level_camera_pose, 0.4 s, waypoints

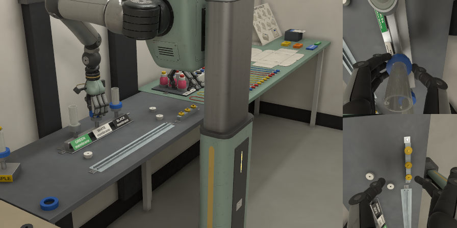R 39 667 1989, 1 100 -1, 84 -2 -54, 66, tips 0 -43 145, 23 103 129, 0 41 146, -23 102 129. L -331 700 1763, 0 100 0, -66 0 75, 52, tips 0 34 145, 23 -27 146, 0 -36 147, -23 -28 146. Base. Camera 806, 0 38 93, 100 1 0
R510667747501600499584498446066t500500500i500500500m500500500r500500500 L417675691500600500434500575052t500500500i500500500m500500500r500500500 B500500500

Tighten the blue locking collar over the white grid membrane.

R510667747502600499584498445066t500501500 L417675691499600501513499599037t500479495i500505499m500518497r500508498
